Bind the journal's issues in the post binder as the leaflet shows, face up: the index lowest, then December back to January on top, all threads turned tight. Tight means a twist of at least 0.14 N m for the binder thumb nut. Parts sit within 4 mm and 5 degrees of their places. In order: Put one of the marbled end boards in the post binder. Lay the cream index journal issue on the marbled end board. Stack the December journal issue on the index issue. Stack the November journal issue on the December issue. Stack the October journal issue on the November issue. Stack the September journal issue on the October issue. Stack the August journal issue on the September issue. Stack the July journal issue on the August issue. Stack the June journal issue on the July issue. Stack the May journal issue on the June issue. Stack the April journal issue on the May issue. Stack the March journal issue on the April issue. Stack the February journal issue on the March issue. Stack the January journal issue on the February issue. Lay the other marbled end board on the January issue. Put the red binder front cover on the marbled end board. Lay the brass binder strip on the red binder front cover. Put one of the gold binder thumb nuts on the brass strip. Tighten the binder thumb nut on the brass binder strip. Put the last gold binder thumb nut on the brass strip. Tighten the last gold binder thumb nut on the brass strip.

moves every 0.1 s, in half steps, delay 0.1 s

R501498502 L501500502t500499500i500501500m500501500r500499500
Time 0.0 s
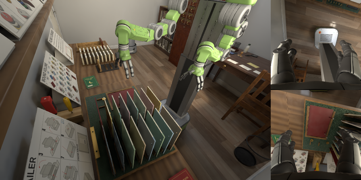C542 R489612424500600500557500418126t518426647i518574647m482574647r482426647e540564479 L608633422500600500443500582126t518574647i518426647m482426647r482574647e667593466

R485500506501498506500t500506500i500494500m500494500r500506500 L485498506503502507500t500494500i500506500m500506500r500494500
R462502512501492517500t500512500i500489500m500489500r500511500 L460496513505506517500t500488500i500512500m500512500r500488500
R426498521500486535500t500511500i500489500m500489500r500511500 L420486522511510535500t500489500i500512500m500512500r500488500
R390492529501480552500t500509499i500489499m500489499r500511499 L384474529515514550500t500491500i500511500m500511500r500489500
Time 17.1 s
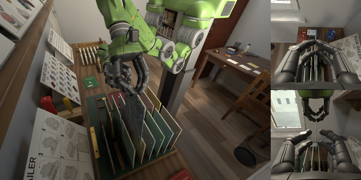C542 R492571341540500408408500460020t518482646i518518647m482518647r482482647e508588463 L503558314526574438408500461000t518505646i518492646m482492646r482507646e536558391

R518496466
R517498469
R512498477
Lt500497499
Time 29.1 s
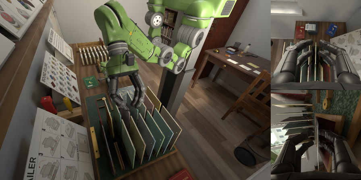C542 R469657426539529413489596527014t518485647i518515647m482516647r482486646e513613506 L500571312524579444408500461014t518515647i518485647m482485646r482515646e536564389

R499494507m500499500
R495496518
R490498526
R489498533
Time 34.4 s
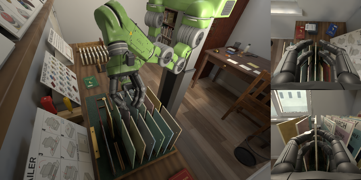C542 R507629381540500408408500460000t518493646i518507647m482507647r482493646e529619500 L500571312524579444408500461014t518515647i518485647m482485646r482515646e535564389

R487448534500498500500
R475442563500494500500
R462454591500490500500 L505508507
R450476609499488498500 L510528509
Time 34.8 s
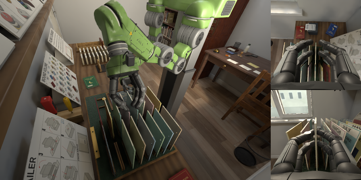C542 R504620388541501409409500459000t518493646i518507647m482507647r482493646e530618503 L501571312524579444408500461014t518515647i518485647m482485646r482515646e535564389

R442492617497488499500 L517556510
R439496619 L525582513
R439496621 L531600515
R441496620 L533610516
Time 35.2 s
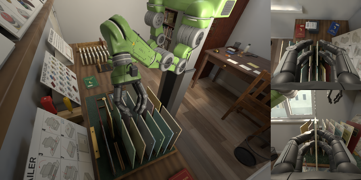C542 R492617412547500412412500453000t518493646i518507647m482507646r482493646e529617508 L504582314524579444408500461014t518515647i518485647m482485646r482515646e539574391

R443500615502500495500 L531602515
R443506604507500486500 L523586512
R451518576514500472500 L515568509
R464528538522502455500 L509556505
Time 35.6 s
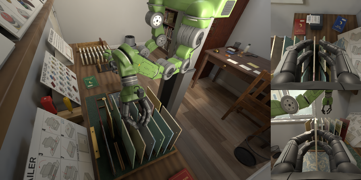C542 R480617435546500411411505454000t518493646i518507647m482507646r482493646e526616512 L510603316524579443408500461014t518515647i518485647m482485646r482515646e546590396

R475536509528502444500 L503548503
R480538500529504441500 L503540501
R482538499529504441500 L503528501
R482536499529504441500 L503512501
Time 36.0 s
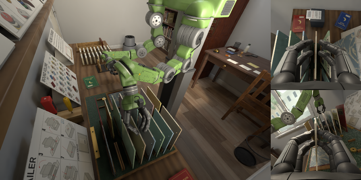C542 R474624439545500410420544460000t518493646i518507647m482507646r482493646e521615512 L510614317524579444408500461014t518515647i518485647m482485646r482515646e549597398

R482536499529504441500
R483536496527504442500
R484538494527504442500
R486538493526504440500
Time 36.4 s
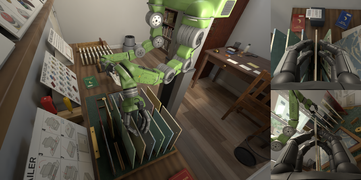C542 R470632439542499409446581475000t518493646i518507647m482507647r482493646e517615511 L510616317524579444408500461014t518515647i518485647m482485646r482515646e549598398

R486536493527502442500
R486534493525502447500
R489528494520502456500
R494520496514502468500
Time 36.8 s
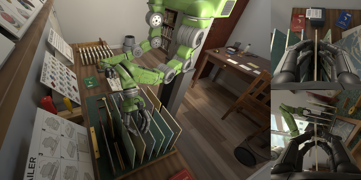C542 R466641437541499409484598492000t518493646i518507647m482507647r482493646e511614510 L510616317524579444408500461014t518515647i518485647m482485646r482515646e549598398

R497510499509502481500
R500502500
hold
hold
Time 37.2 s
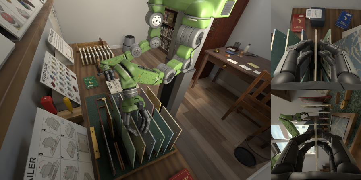C542 R465644436539500408501600500000t518493646i518507647m482507647r482493646e509613509 L510616317524579444408500461014t518515647i518485647m482485646r482515646e549598398

hold
R510498483503500501500 Lt500495500i500506500m500504500r500496500
R519498463504500500500
R523498457504500500500 Lt500495500m500504500r500496500
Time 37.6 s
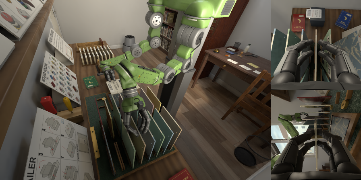C542 R466644433540501408500600501000t518493646i518507647m482507647r482493646e510613509 L510616317524579444408500461009t518512647i518487647m482486646r482514646e549598398

R519498463504500500500 Lt500495500i500506500m500505500r500496500
R513506479 Lt500495500i500506500r500496500
R506512493503500501500 Lt500495500m500505500r500496500
R502518499 Lt500499500i500502499m500501500r500499500
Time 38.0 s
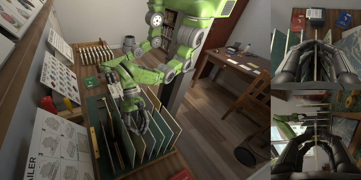C542 R469645427540504408500600504000t518493646i518507647m482507647r482493646e512614507 L510616317524579444408500461000t518507647i518493647m482491647r482510647e549598398

R501522502505500502500 Lt500497498i500506497m500505498r500495498
R503534501511500506500
R502542499517500508500 Lt500495498i500508497m500507498r500493498
R504542498518500507500 Lm500506498r500494498
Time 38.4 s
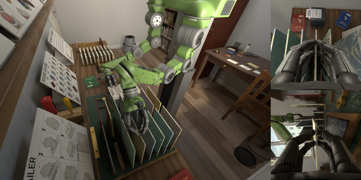C542 R469651427540510409497599510000t518493646i518508647m482508647r482494645e512614507 L510616317524579444408500461000t518506647i518494647m482491647r482509647e549598398

R502532499516502506500t500523487i500463475r500532478
R504518498
R504506498503500503500
hold
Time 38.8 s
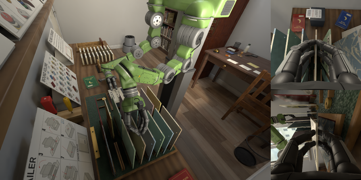C542 R469657427538519410493598518000t518494646i518508647m482508647r482494645e512615506 L510616317524579444408500461000t518506647i518494647m482492647r482509647e549598398

Lt500496498i500506497
hold
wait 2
L504500500t500497498
hold
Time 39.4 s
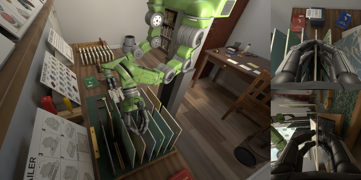C542 R469657427539520410492598518000t518494646i518508647m482508647r482494645e512615506 L510616317524579444408500461000t518506647i518494647m482492647r482509647e549598398

hold
Li500505498
hold
R503498501i500462474m500463475r500531479
hold
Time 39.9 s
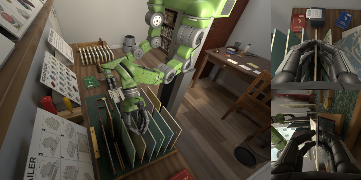C542 R469657427539520410492598518000t518494646i518508647m482508647r482494645e512615506 L511616317524579444408500461000t518507646i518494647m482492647r482509647e549598398

hold
Li500504498
Rt500521488i500465477m500466478r500529481 L501498502t500497499
R502498499t500510496i500483492m500483492r500514493 L501488502
Rt500499500i500500501m500500501r500501500 L501472502
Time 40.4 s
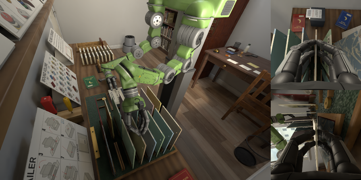C542 R469657427539520410492598519000t518493646i518508647m482508647r482494645e512615506 L511616317524579444408500461000t518507646i518494647m482492647r482509647e549598398

R502496499i500501500m500501500r500499500 L502456499
R504494498t500499500i500502500m500501500r500499500 L502450499498500501500
R502492499t500499499i500502499m500501499r500498499 L505444502t500498498
R501492502t500497500i500503499m500502499r500496500 L509434505
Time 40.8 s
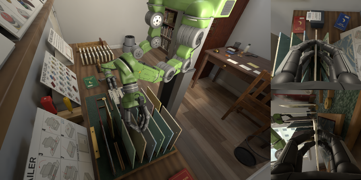C542 R469657427539520410493598518003t518491647i518510648m482511648r482492646e512615506 L510609317524579443408500461000t518507646i518494647m482492647r482509647e548594397

R497494512t500490499i500509499m500508498r500491500 L515428509
R492498526t500492500i500508499m500507499r500492501 L523428512
R489500533i500506499 L523440512e499472498
R487498536m500501500r500497501 L520456511e498484495
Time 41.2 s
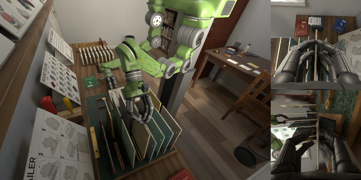C542 R468656429539520410493598518018t518483646i518517647m482517647r482485646e512615507 L513595318524579443408500461000t518507646i518494646m482492647r482509647e548586397

R489482529498500501500i500499500 L511474506
R492460521497500503500i500499500
R498436510483498512500r500499500
R504414498467496523500
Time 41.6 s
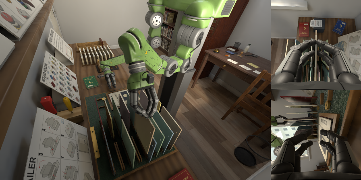C542 R465651435538519409491598517020t518482646i518518646m482518647r482483647e512613509 L515589319524579443408500461000t518507646i518494646m482492647r482509647e548584396

R511402484456494535500
R517398469456494544500
R525400447459496551500
R533406431465496555500
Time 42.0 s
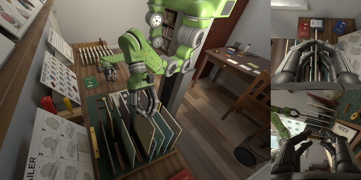C542 R467633431539504408469595491020t518482646i518518646m482518647r482482646e515612509 L515589319524579443408500461000t518507646i518494646m482492647r482509647e548584396

R537410420471498559500
R538412418473500558500
R539414415473500558500
R541420410473500558500 Li500503498
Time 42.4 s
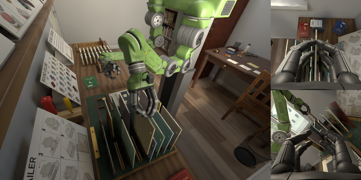C542 R474614415540501408434570472020t518482646i518518646m482518647r482482646e519612506 L515589319524579443408500461000t518507646i518494646m482492647r482509647e548584396

R544434402475500553500
R549452393479502546500
R551474388484502538500
R552492385487502530500
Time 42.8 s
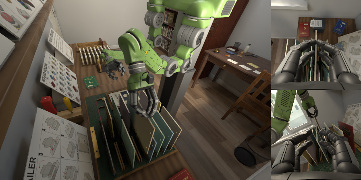C542 R483600394540500408414535463020t518482646i518518646m482518647r482482646e518610498 L515589319524579443408500461000t518507646i518494646m482492647r482509647e548584396

R553504383489502525500
R553510383491502524500
R552510385490502522500
R549510389491502519500
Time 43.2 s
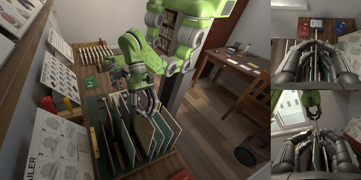C542 R493600369540500408409514460020t518482646i518518646m482518647r482482646e517609486 L515589319524579443408500461000t518507646i518494646m482492647r482509647e548584396

R543510404494502516500
R535506426496502511500
R529504441498502505500
R525500447
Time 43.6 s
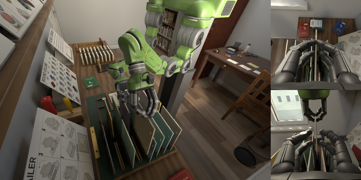C542 R502602349540499408408501460020t518482646i518518646m482518647r482482646e516606473 L515589318524579443408500461000t518507646i518494646m482492647r482509647e548584397

R521500454
R518500461
R514500476501500502500
R508498492
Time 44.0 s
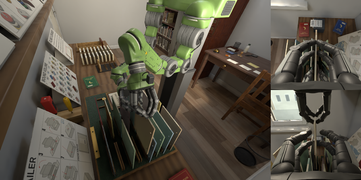C542 R507602338539499408408501461020t518482646i518518646m482518647r482482646e516602465 L515589319524579443408500461000t518507646i518494646m482492647r482509647e548584397

hold
hold
hold
hold
